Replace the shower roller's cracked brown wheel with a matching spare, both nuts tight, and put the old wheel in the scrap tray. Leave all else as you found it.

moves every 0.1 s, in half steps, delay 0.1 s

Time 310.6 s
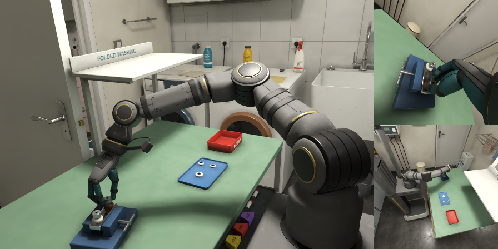C522 R446611406500600502448502415011t515526604i521549605m505550605e534553426

R502496501494388500500t498505499i499497499m500497499
R503496499494422498500t499499500i500499500m500501500
Rt499498500i499500500
R503496499499490497500t499498500i500501500m500502500
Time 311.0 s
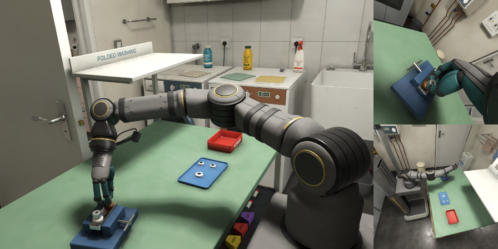C522 R446611406499600500496500400014t515525605i521551606m505552605e521560420

R502498501501528498500t499498500i500502500m500502500e527494519
R502498501501566498500t499497500i500503500m500504500
R501498503500602500500t499494500i500507500m500506500
R502498501500628500500t498496500
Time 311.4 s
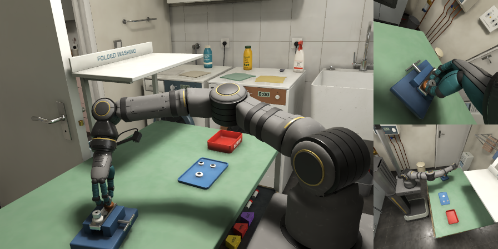C522 R446611406500600501478501402019t515522605i521553605m505555605e524559422

R502498501499644502500t499498500i499505500
R503500499497652501500t499500500e582370479
R503504497497652501500
R505506498497648501500
